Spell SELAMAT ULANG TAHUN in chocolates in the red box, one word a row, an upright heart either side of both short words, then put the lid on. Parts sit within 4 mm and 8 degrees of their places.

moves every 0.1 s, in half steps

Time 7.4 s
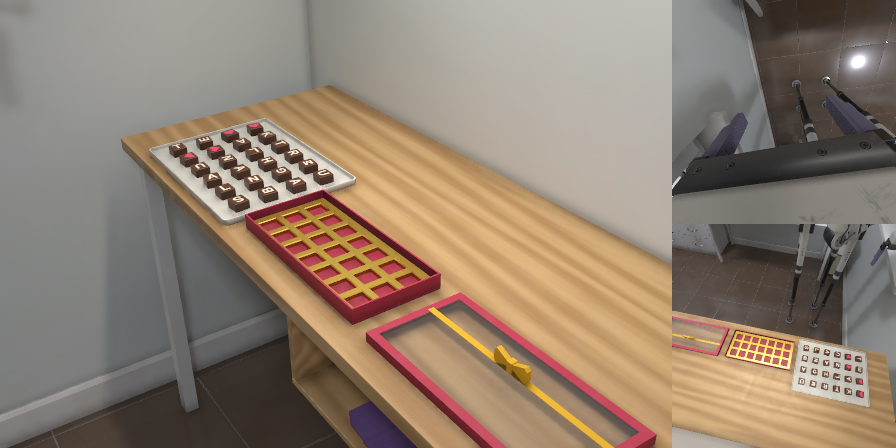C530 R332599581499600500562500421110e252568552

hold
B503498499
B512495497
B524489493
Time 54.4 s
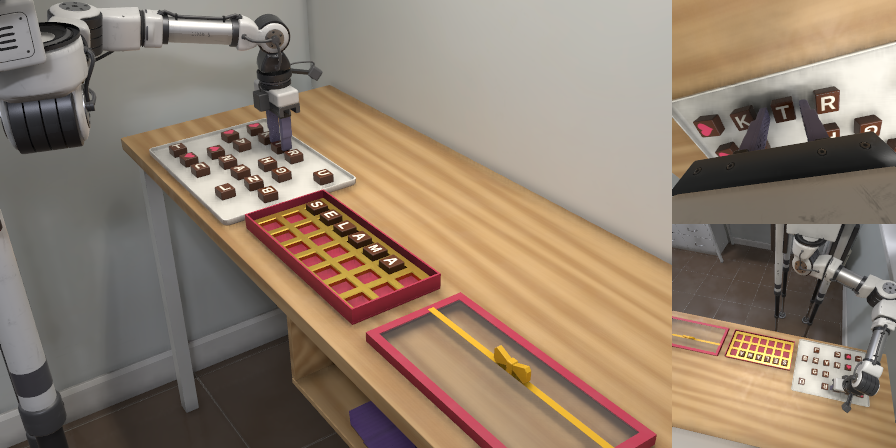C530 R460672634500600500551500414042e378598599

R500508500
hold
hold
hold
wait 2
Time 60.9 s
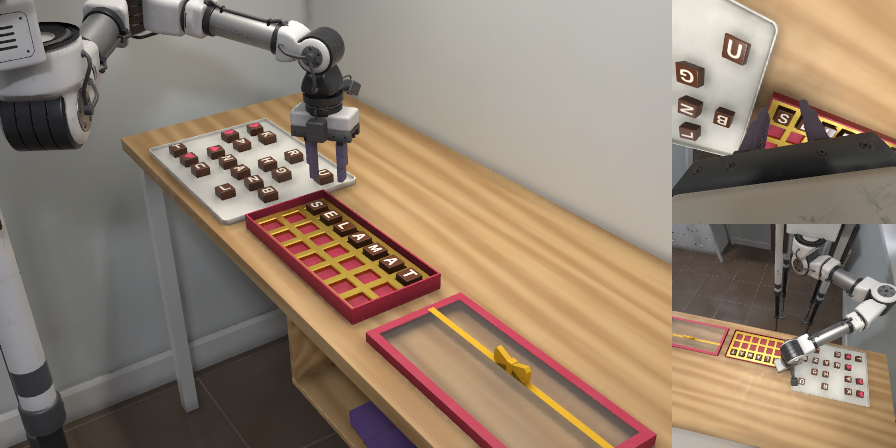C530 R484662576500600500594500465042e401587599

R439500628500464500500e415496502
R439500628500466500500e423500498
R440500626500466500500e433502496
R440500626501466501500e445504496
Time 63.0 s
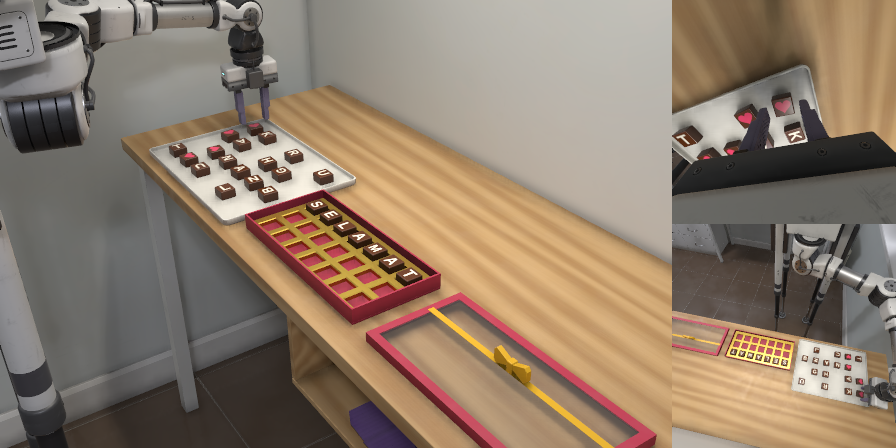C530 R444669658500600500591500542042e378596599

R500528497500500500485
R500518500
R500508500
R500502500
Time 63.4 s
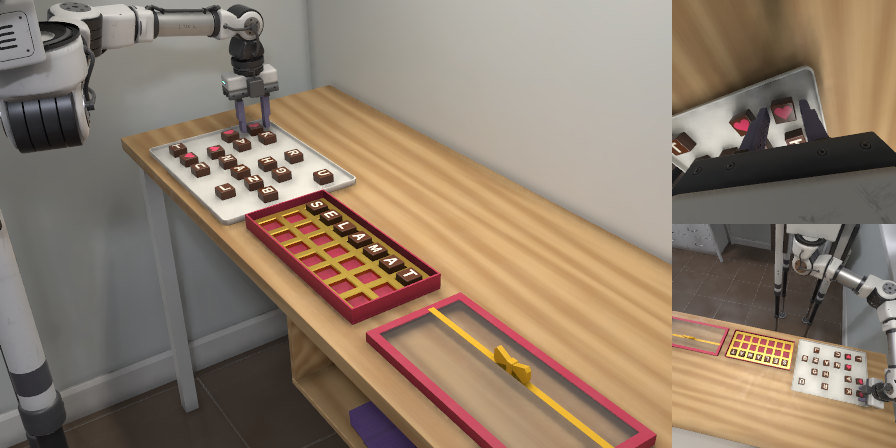C530 R444673658500600500591500542042e378598599

hold
hold
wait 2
R500480500
R501460496500502500500
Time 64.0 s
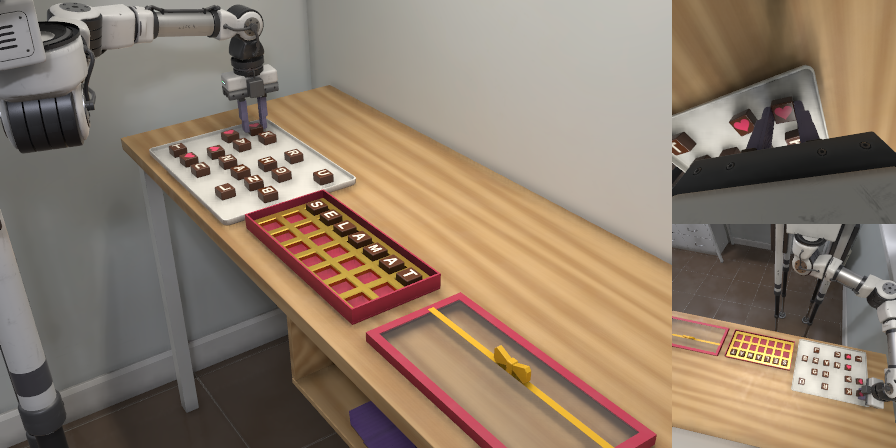C530 R444672658500600500591500542029e377598599

R506450478500510500500e491464498
R513458453500520500500
R523468424500532500500
R527478401499542501500
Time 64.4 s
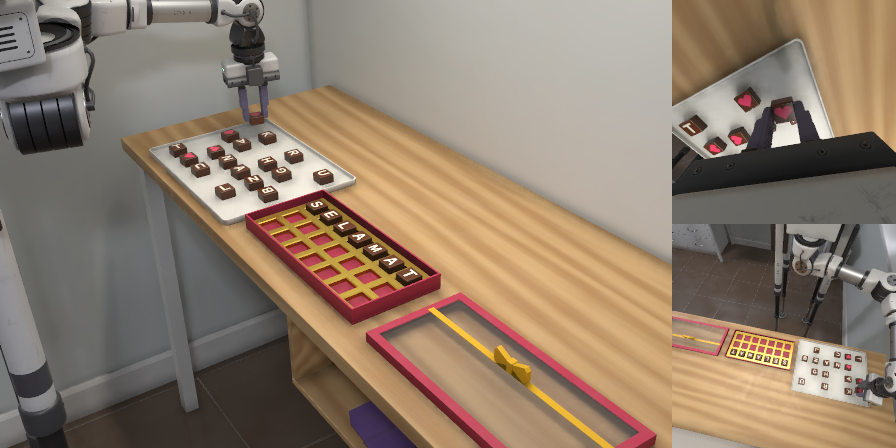C530 R447663650500600500595500530029e373592598

R532488384499550501500e477480493
R533498377500554500500e480480493
R535500372500554500500
R535500372500554500500
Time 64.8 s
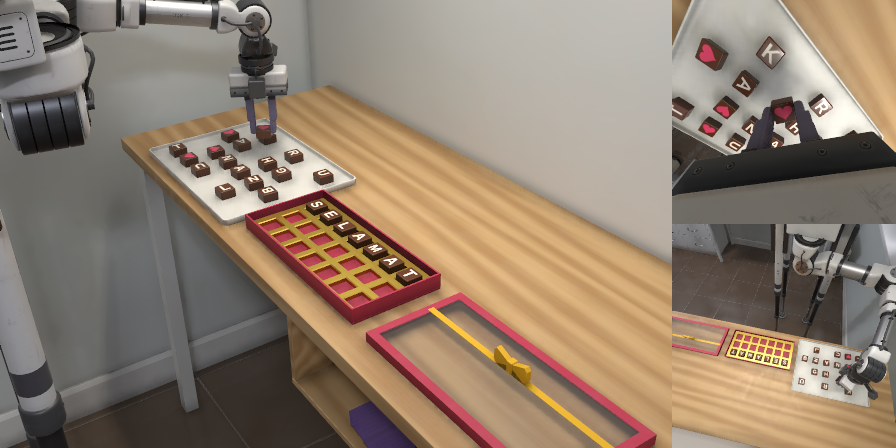C530 R453662625500600501600500495029e369588597

R536500374497554500500e507496501
R536502374497554500500e516494503
R536502374499554501500e524492506
R536500374500554500500e533500508
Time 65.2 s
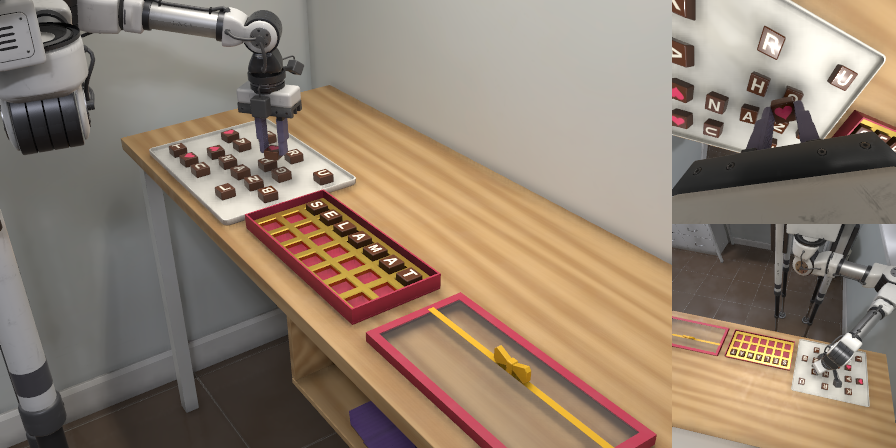C530 R460662600500600500591500458029e372587597

R535502375500552500500e543500509
R535504375497552500500e550502510
R533508379497550500500e561506510
R531510388500548500500e566506508
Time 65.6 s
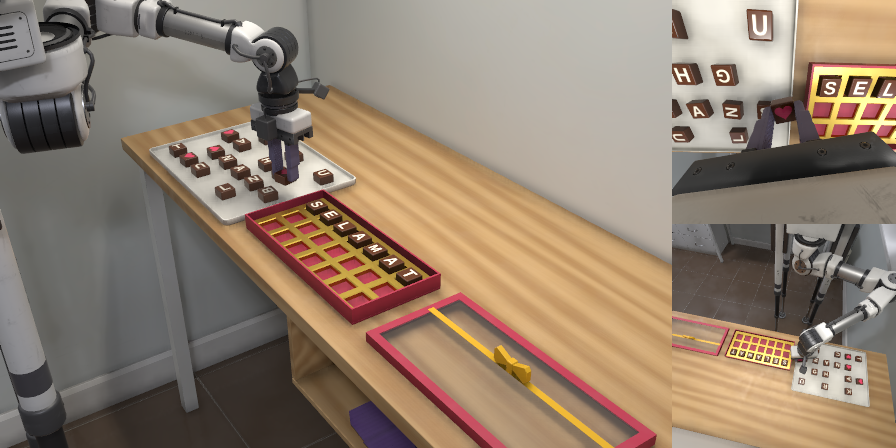C530 R467663575500600500570500428029e382587599

R524512408500538500500e560506505
R518512433500528500500
R510508466497516500500
R504504487
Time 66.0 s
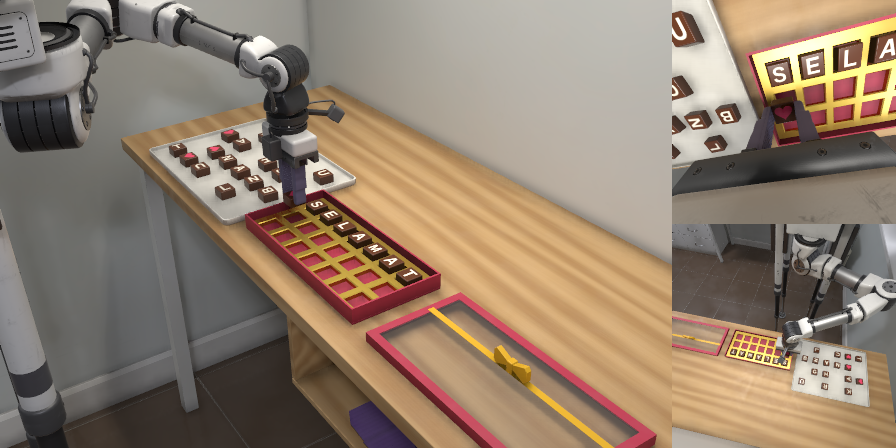C530 R471665560500600500552500415029e392588600

hold
hold
R499512499500498500500
R496522496
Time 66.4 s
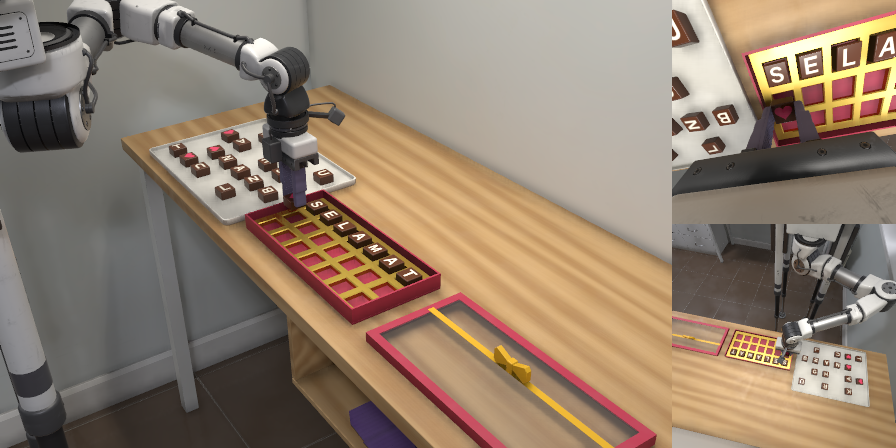C530 R471666560500600500553500415029e392589600

R497528494500498500500
R500524497
R500520500
R501516501
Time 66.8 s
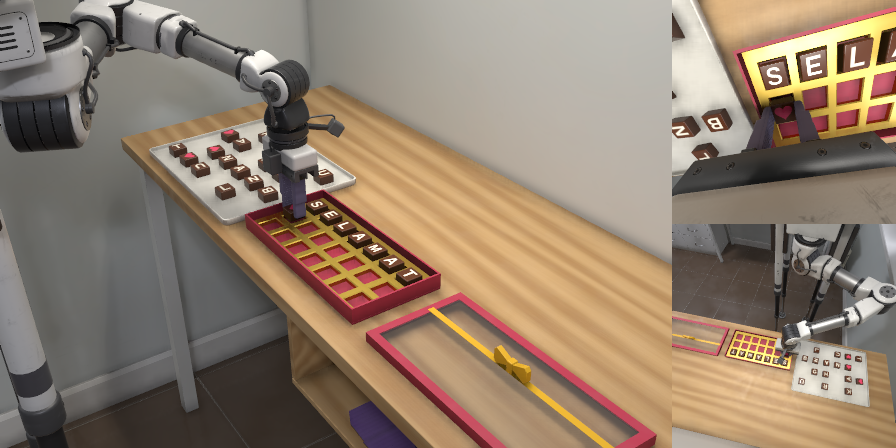C530 R471671559500600500553500415029e393592600

R501512501
R500508500500500500506
hold
R500502500
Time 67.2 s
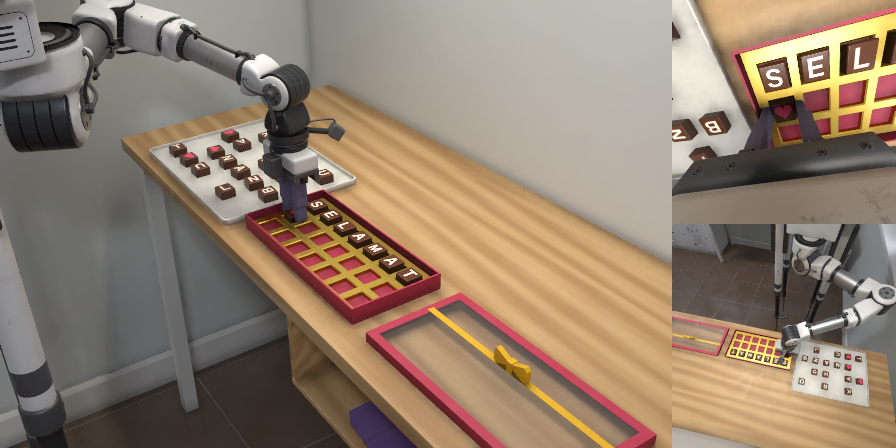C530 R471672560500600500553500415035e393593600

R500502500
hold
hold
hold
R500478500e499484499
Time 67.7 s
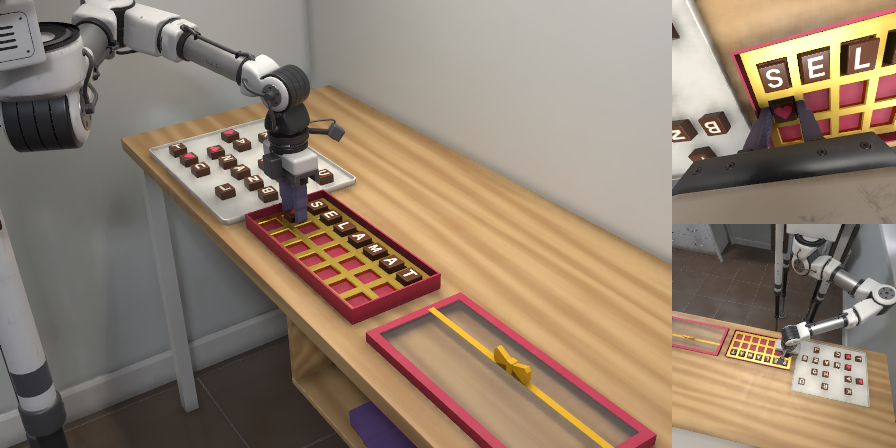C530 R471673560500600500553500415035e393593600

R502460504e494470497
R507452525
R515460549500500500507
R527472584500502500500
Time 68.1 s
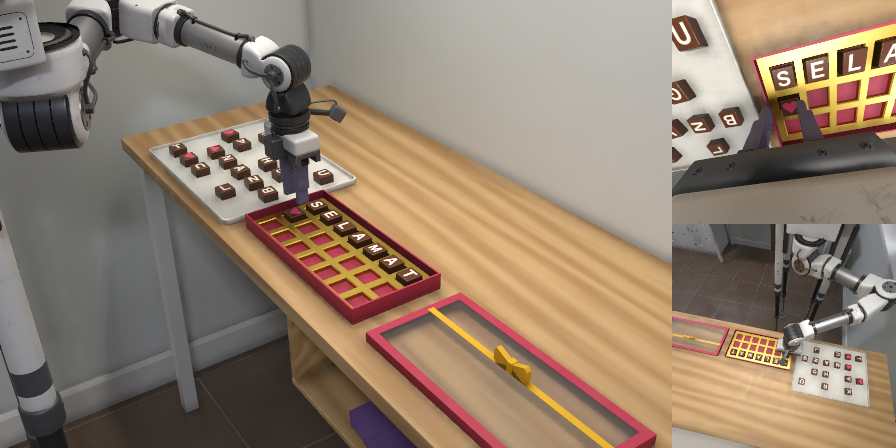C530 R472664564500600500553500415035e391588600

R535486607501504499500
R539500618501504499500e501508501
R538510616501504501500e514512502
R532520596e520514502
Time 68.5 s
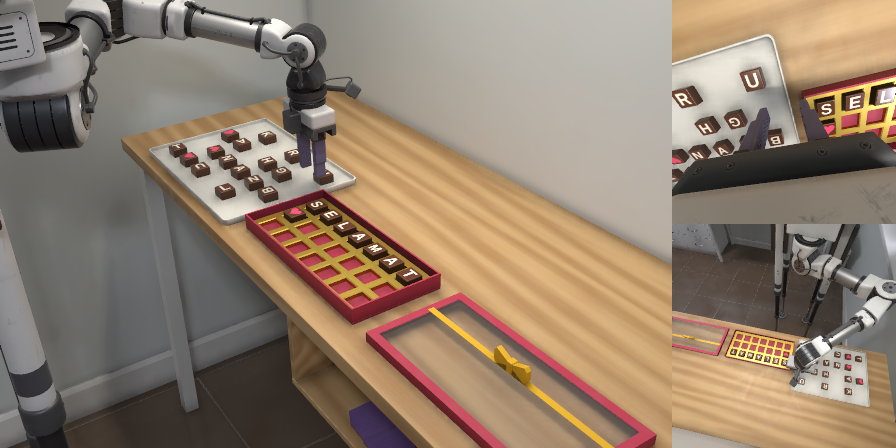C530 R479663587500600500551500414042e392590600

R524524572
R513516539501502499500
hold
R500500500
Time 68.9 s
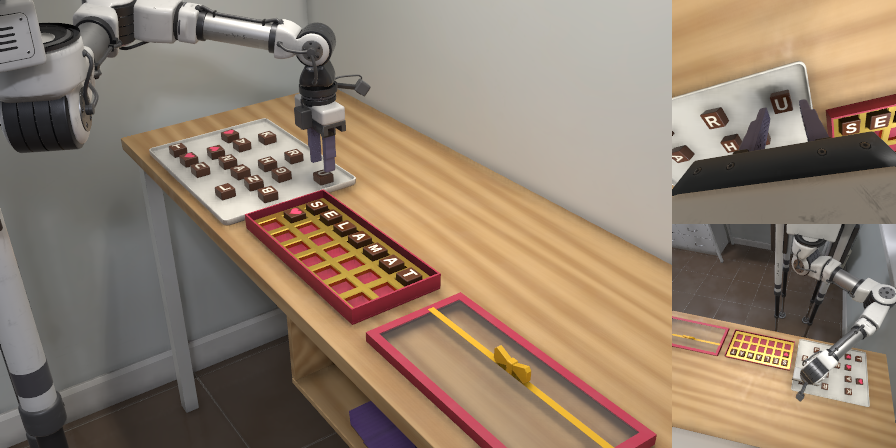C530 R483666596500600499550500413042e394593600

hold
hold
R502514504500498500500
R502526507
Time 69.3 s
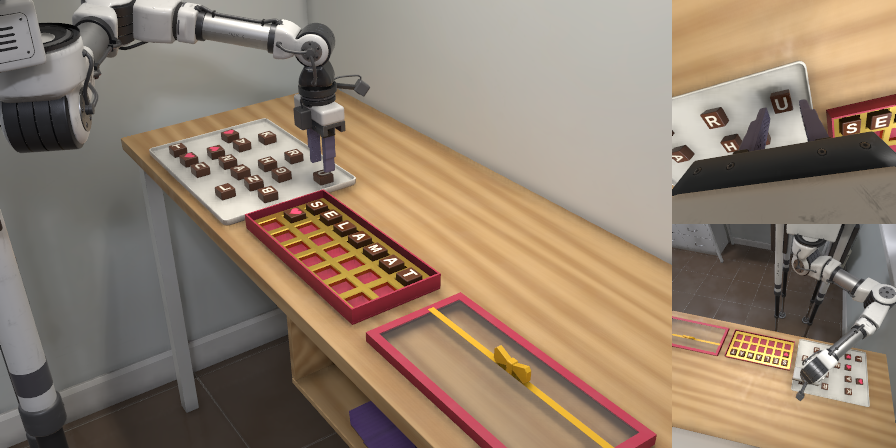C530 R482667596500600500550500414042e394593600

R502530507
R500526503500500500485
R500516500
R500510500
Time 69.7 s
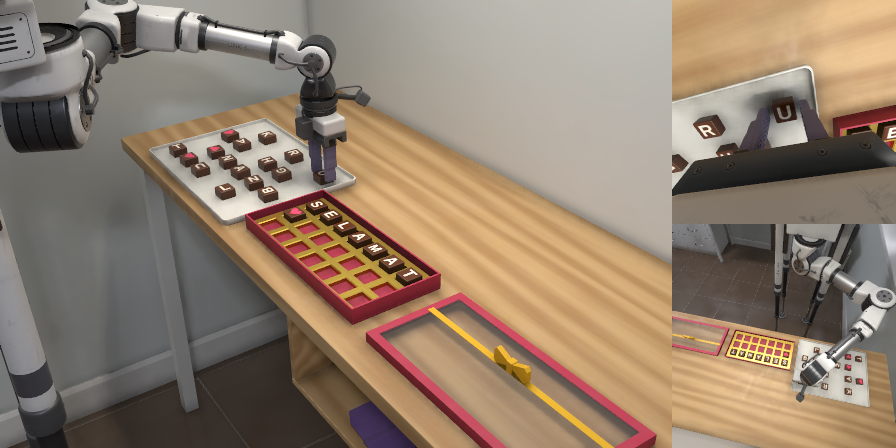C530 R483672597500600500551500414042e394596600

hold
hold
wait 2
R499480499
R498462496e499476499
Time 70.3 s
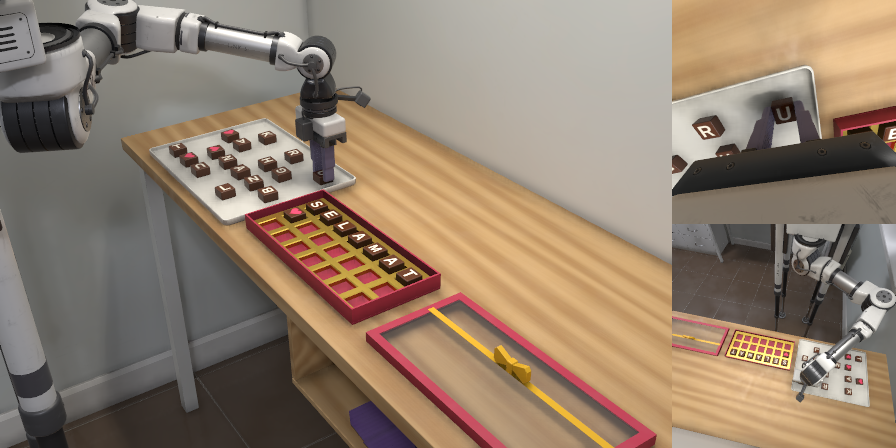C530 R483672597500600500551500414029e394596600

R498452479e497464497
R495458452
R492468423500498500500
R489478399
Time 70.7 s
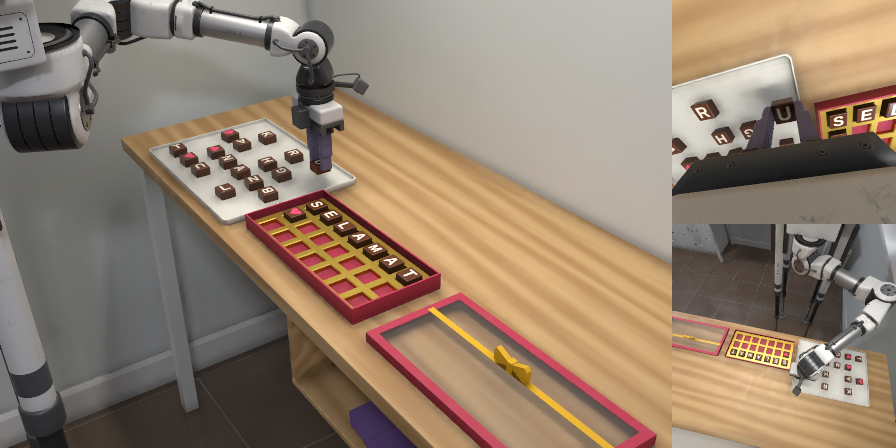C530 R482663589500600500551500414029e393590600

R484490383e510484498
R484500378499498501500e520490499
R485506379e531494498
R487510386e535504500
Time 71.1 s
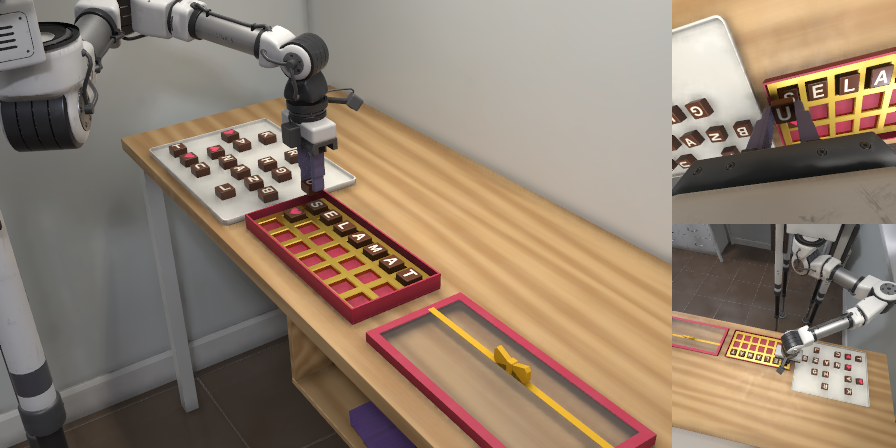C530 R478662565500600500552501415029e397588600

R488512409499498499500e531502498
R491514432
R495508466
R498504487499500501500
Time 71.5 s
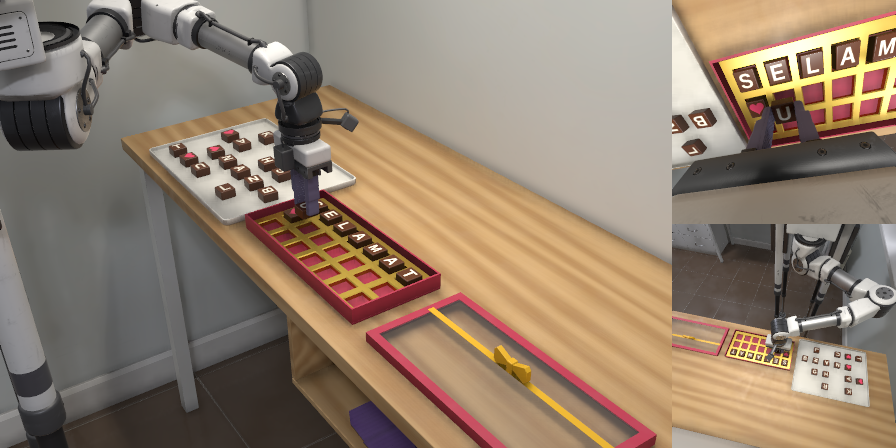C530 R477665550500600500553500415029e403588599

hold
hold
hold
R501512501
R503522500
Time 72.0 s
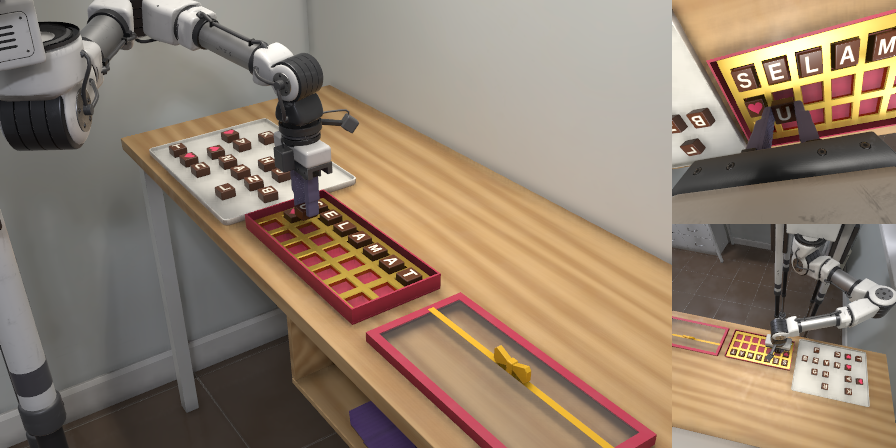C530 R477665550500600500553500415029e403589599

R503528500
R500524500
R500520500
R500516500
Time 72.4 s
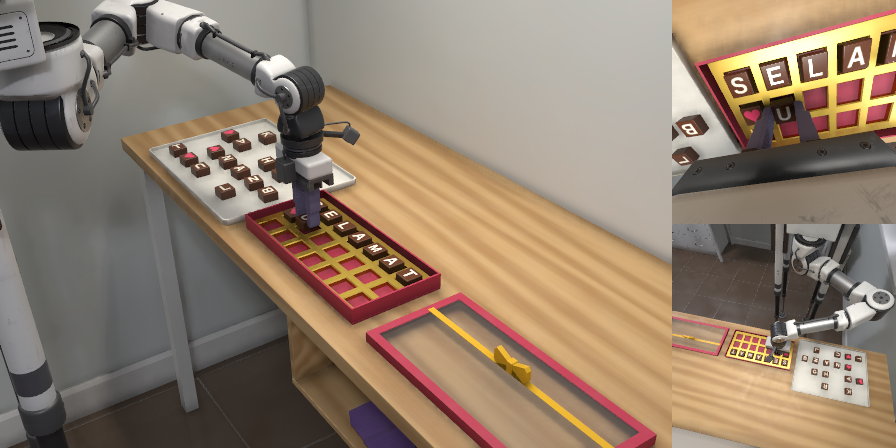C530 R477670550500600500553500415029e404592599

R500512500
R500508500500502500506
R500504500
R500502500500500500500
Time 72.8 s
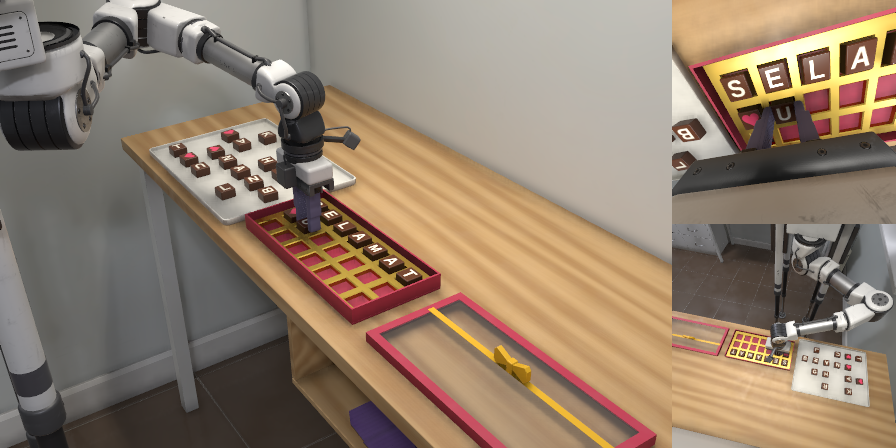C530 R477672550500600500552500415029e404593599

hold
hold
hold
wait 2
R500480500
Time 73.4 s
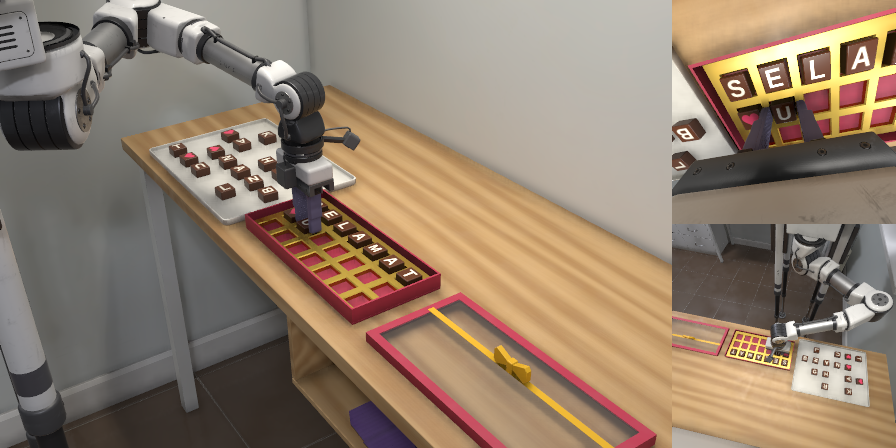C530 R477672550500600500553500415035e404593599

R497460503e491470498
R480452517e465466500
R461458535500500500507e436472502
R434470559500498500500e401480499
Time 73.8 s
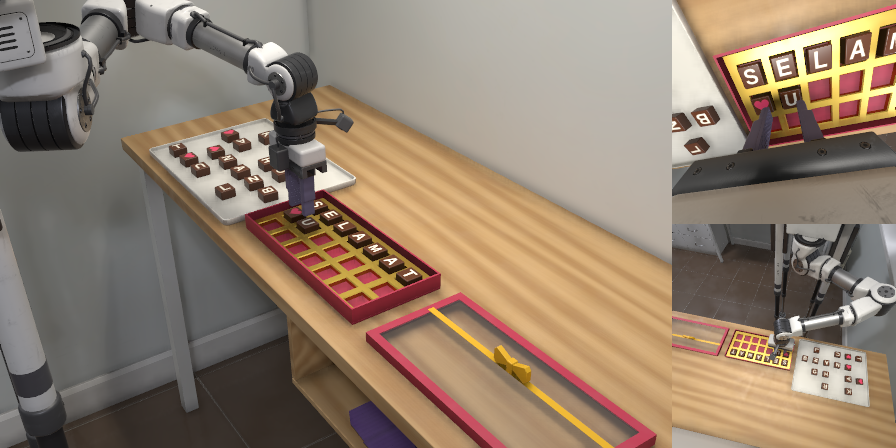C530 R473664553500600500553500415035e398588599

R415482577e371484494
R400494587e357490482
R396502592e354492471
R397510590501498501500
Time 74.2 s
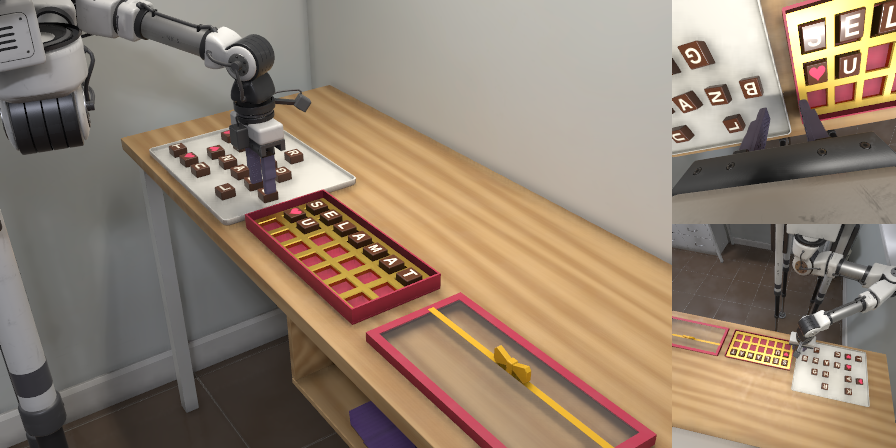C530 R454662570500600500553500416042e370585596

R404514586
R423518568
R443520551
R470514527
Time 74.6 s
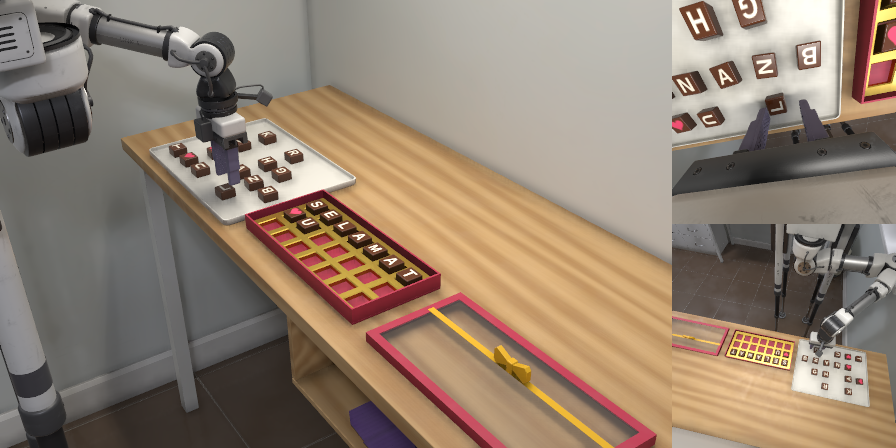C530 R438665584500600500554500416042e350587589

R489506509
hold
R500500500500498500500
hold
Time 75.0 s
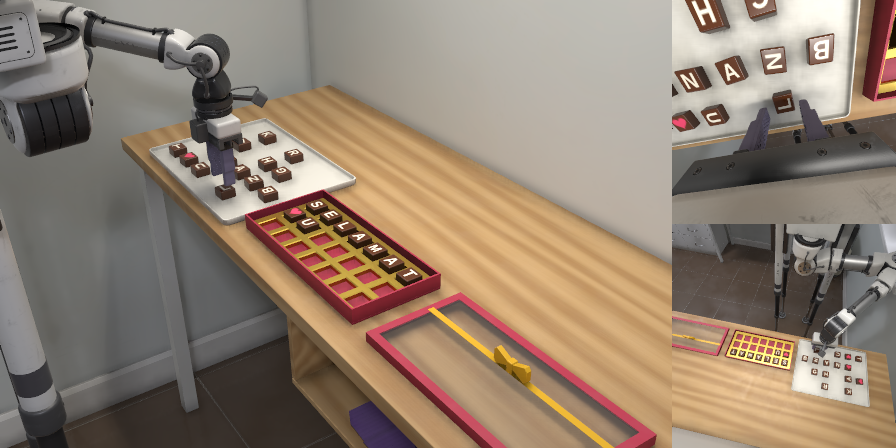C530 R437666585500600500555500416042e349588588

R500508500e504498501
R503522500
R503530500
R503528500
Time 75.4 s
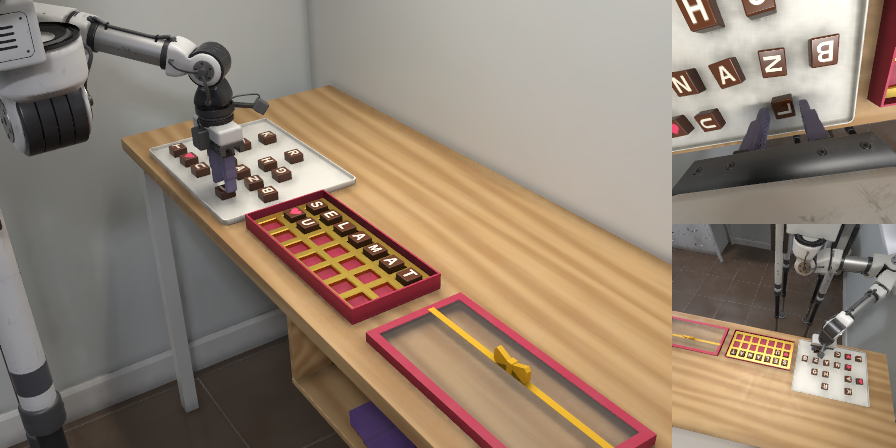C530 R437670585500600500555500416042e350589589

R500520500500500500485
R500512500
R500506500
hold
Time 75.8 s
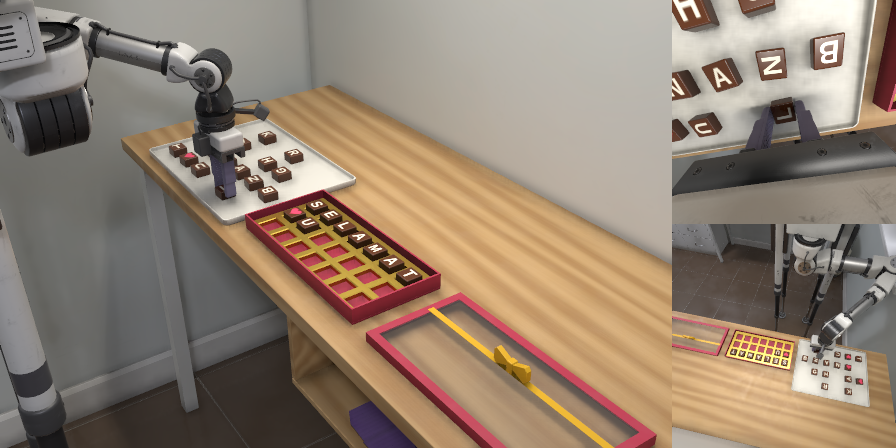C530 R437673585500600500555500416030e350591590

hold
hold
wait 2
R500480500
R501460499500502500500
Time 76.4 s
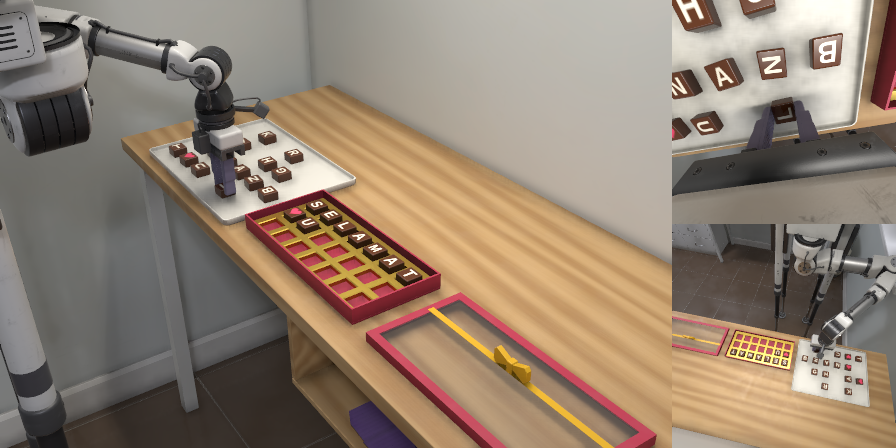C530 R437670585500600500555500416029e350590589

R515452486500514500500
R530458470500528500500e530476511
R550470451500548500500e555480523
R565478437500564500500
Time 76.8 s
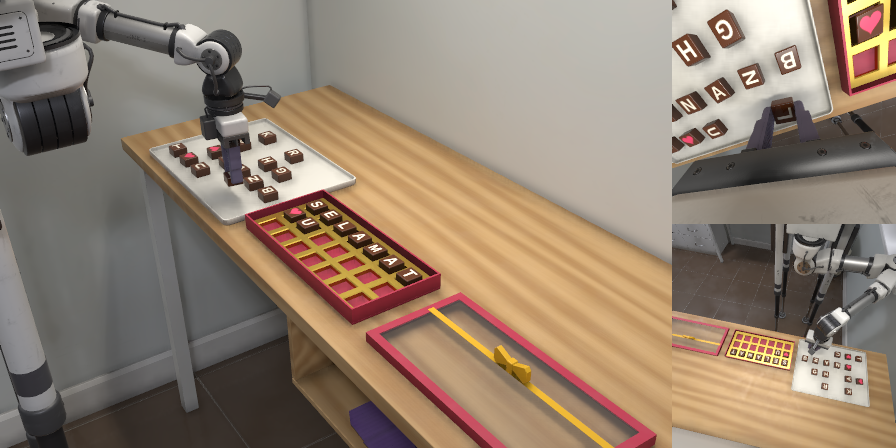C530 R444663578500600500533500406029e355586591

R574490427500574500500
R578496422500578500500
R578500422500578500500e615504528
R580500424500578500500e621504521
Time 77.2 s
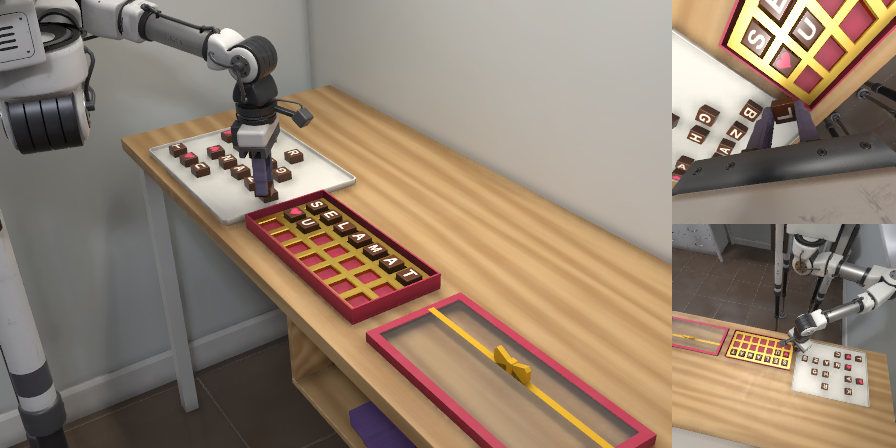C530 R460662563499600500479500402029e376587598

R579502421500580500500e621510515
R579506421499580499500e622514505
R577508424499576499500e615512498
R570510431500570497500e606512490
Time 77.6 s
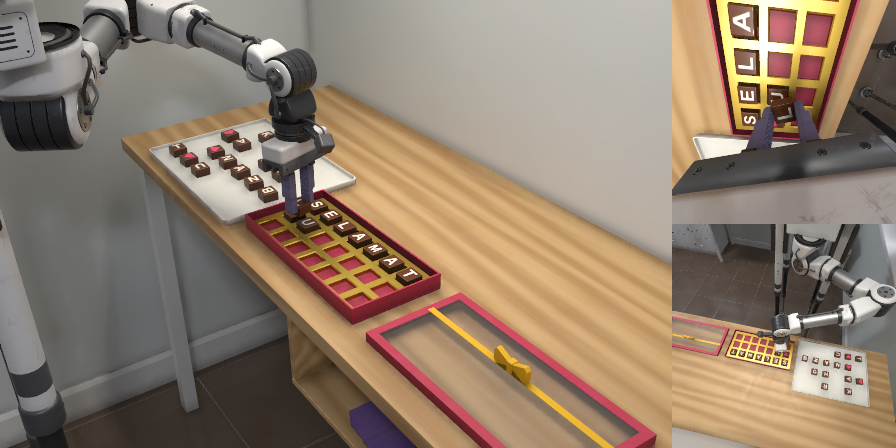C530 R476663548499600500431499428029e401589599

R557510443501558499500
R542512460501542499500
R523508478500522500500
hold
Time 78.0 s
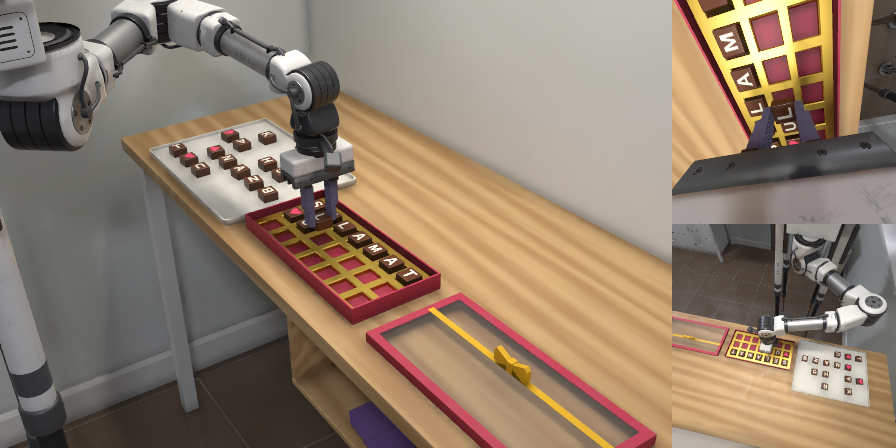C530 R483665540499600500415500448029e415591597

hold
hold
hold
R500512500
R501524499
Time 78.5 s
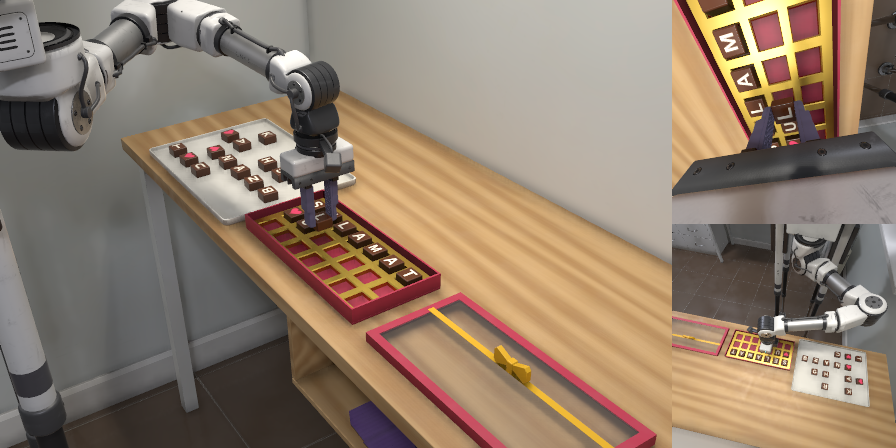C530 R483665540500600500415500447029e415591597

R501528499
R500524500
R500520500
R500516500
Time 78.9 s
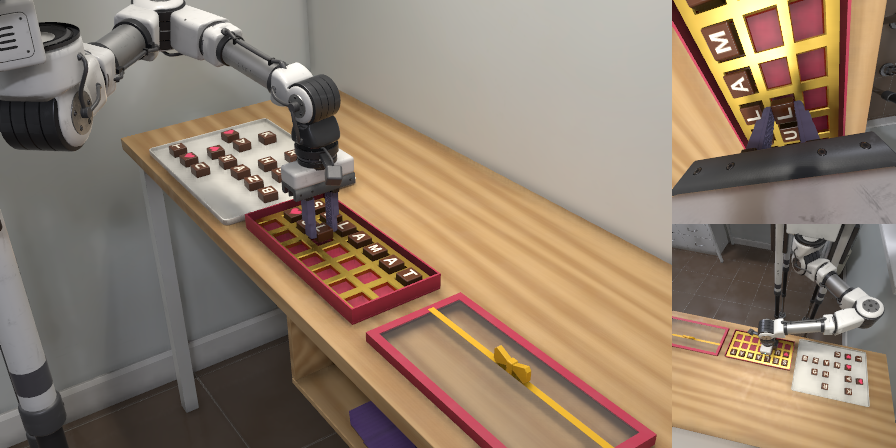C530 R483671540499600500415500447029e416594597

R500512500
R500508500500500500506
hold
R500502500
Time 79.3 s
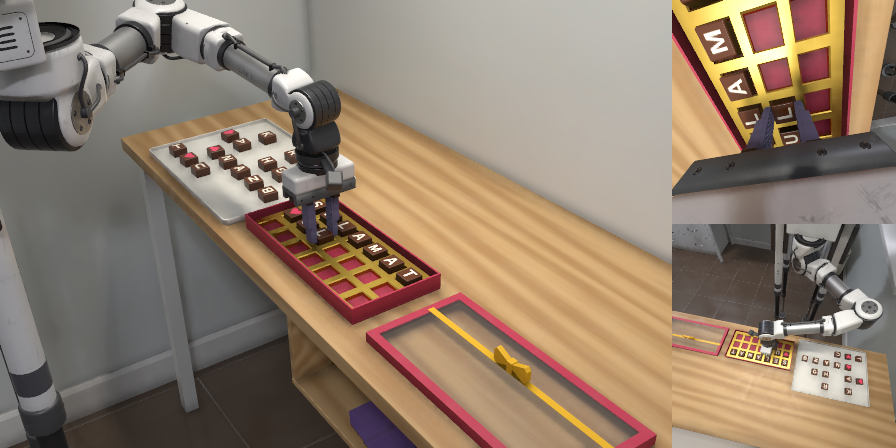C530 R483673540500600500415500447029e416596597

hold
hold
hold
hold
hold
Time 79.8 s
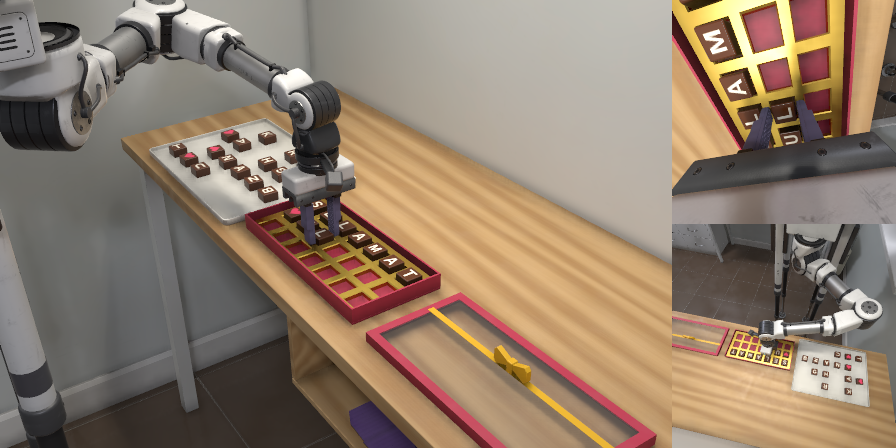C530 R483673540500600500415500447035e416596597

R500480500
R497460503e492476500
R490452523e468464506
R480458546500498500507
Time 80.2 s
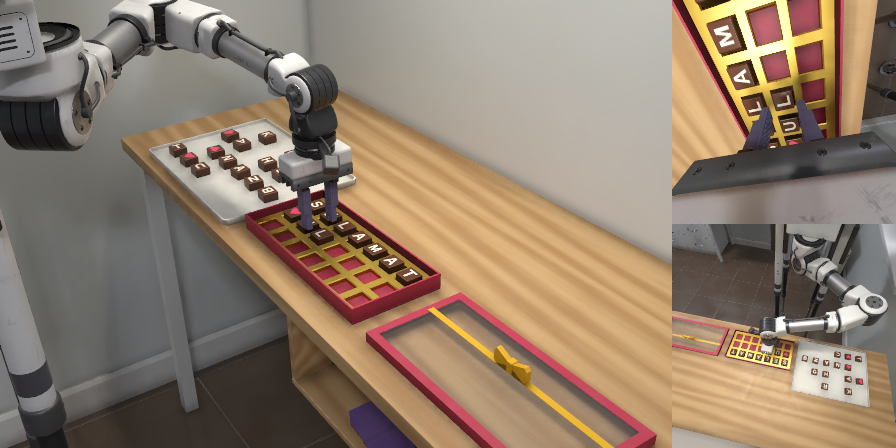C530 R482665543500600500415500447035e414592598

R467470578
R457480601
R448490620e382492509
R444496625e390492500
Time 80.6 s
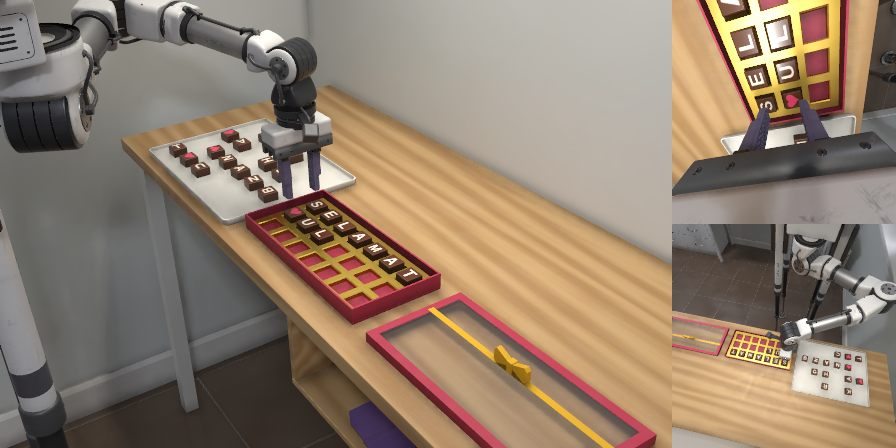C530 R473662564500600500416500446042e394589600

R443500626501498499500e396494493
R444502627e405502489
R444500627e416502486
R444500627e430504485
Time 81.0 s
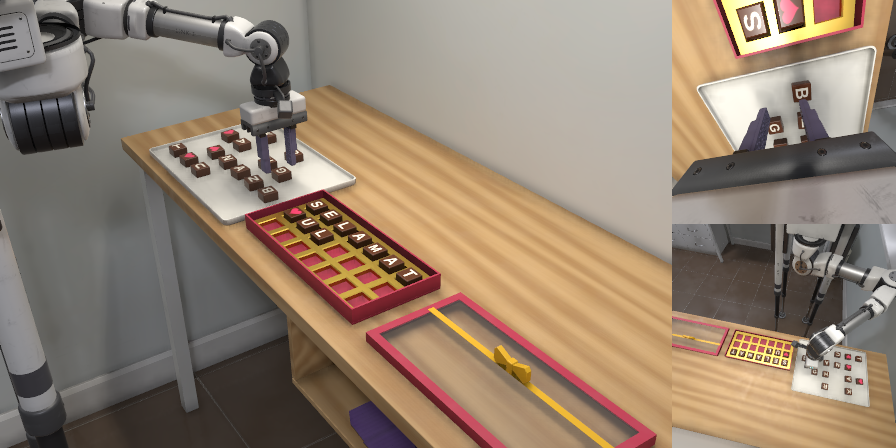C530 R461662589500600499416500446042e374589598

R444500627501498501500e443504486
R444500627e450506487
R443502626e461510489
R444506625e473508491
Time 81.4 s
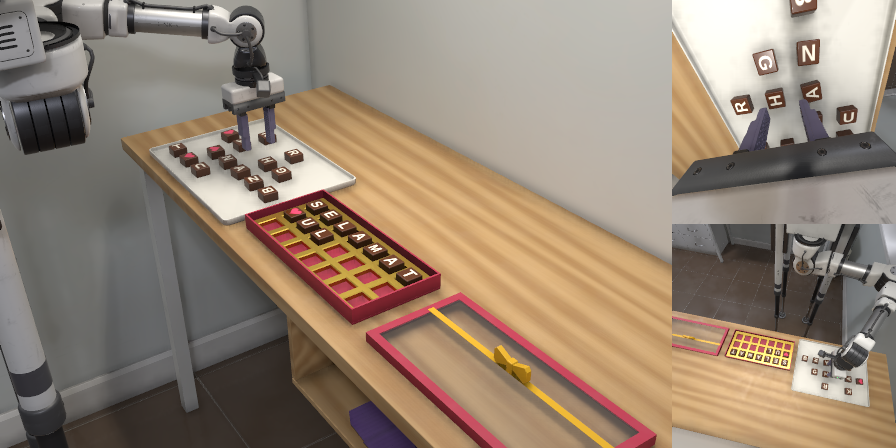C530 R450662615500600499416500445042e364591595

R447512622e481508494
R452514613
R459518593503498500500
R469520567
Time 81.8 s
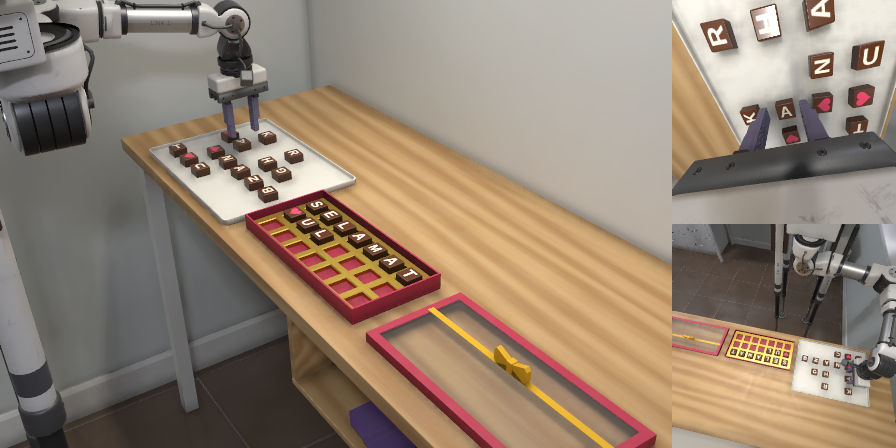C530 R440665636500600500417500444042e361594595

R485514535
hold
R501500501
hold
hold
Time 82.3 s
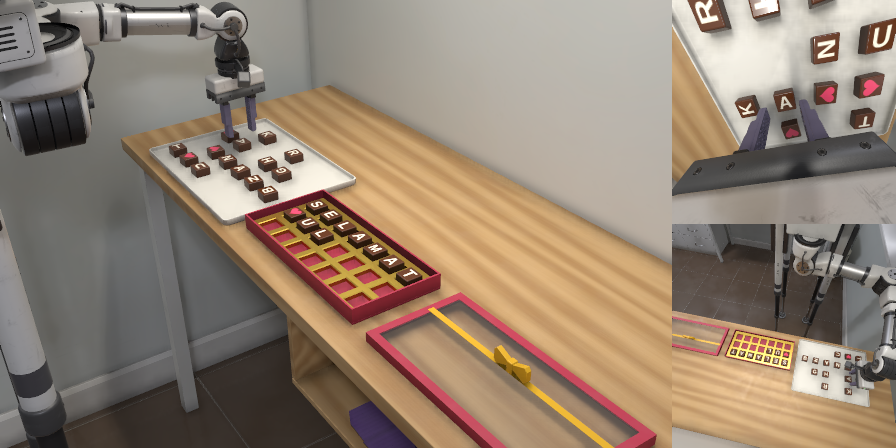C530 R439666639500600500417500444042e361595595

R500514494
R500526492500502500500
R501532493e501512501
R501526496500500500485e506504503
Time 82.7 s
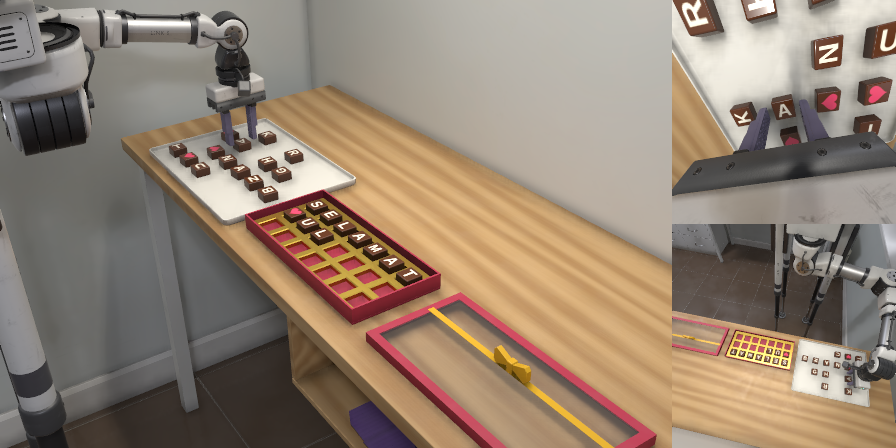C530 R439671638500600500416500445042e361597595

R501518499e506502503
Re500504500
R499502501
hold
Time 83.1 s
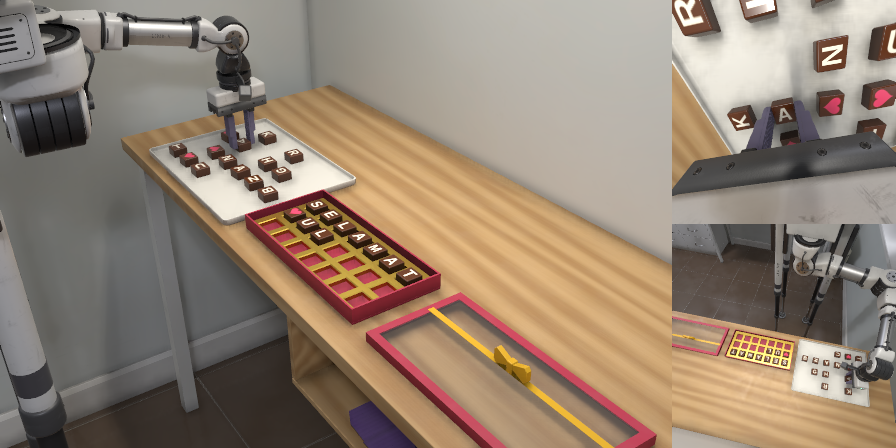C530 R439673638500600500417500445029e361598595

hold
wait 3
R500482500
R501462496
R512452478500492500500
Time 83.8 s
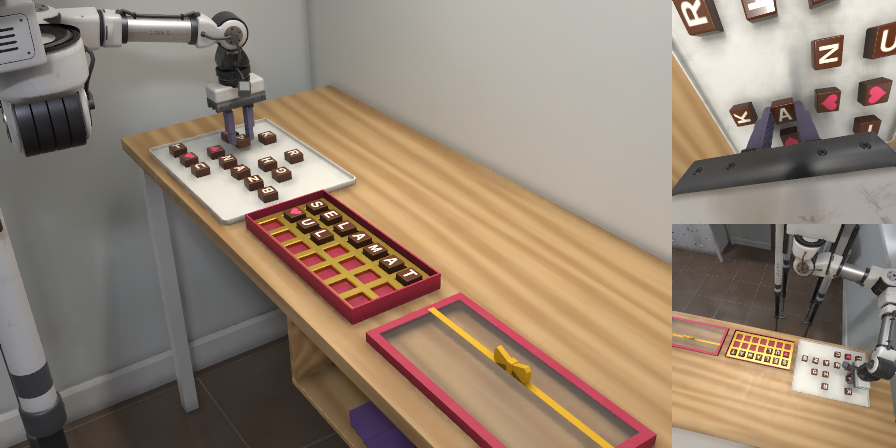C530 R439669637500600500417500445029e361596595

R523458454500482500500
R537466426500470500500e506470500
R545478403499460499500e510472501
R554488387497454500500e516476503
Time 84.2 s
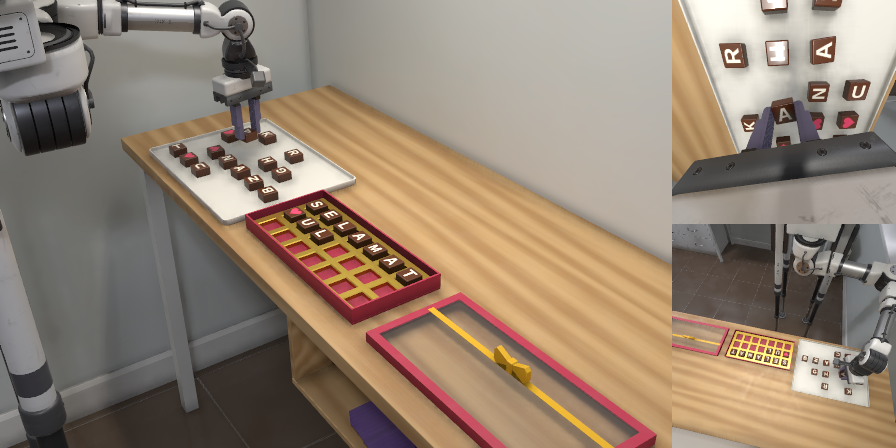C530 R446662624500600501429501430029e361590595

R555496380497450500500e530488508
R556500378497448500500e539490511
R556500378499448499500e546490512
R556500378499450499500e553490513
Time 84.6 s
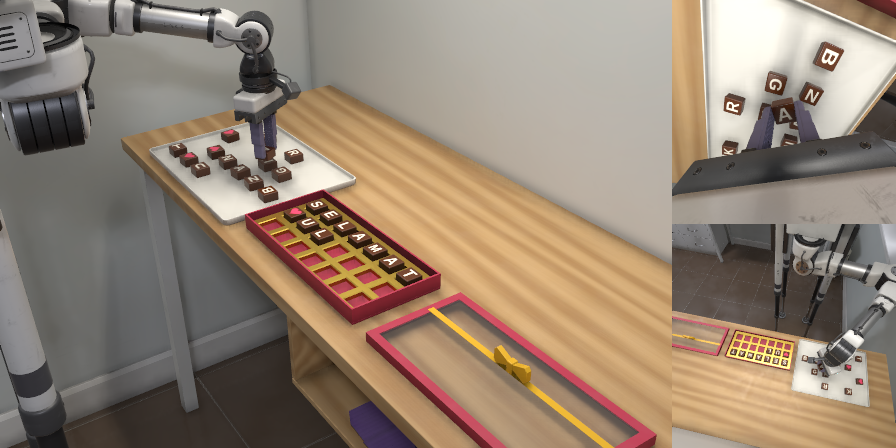C530 R457662600500600500457500410029e368588596

R559500378499450499500e566490514
R557500377497448500500
R556500378499448501500
R556500378499448501500e594496509
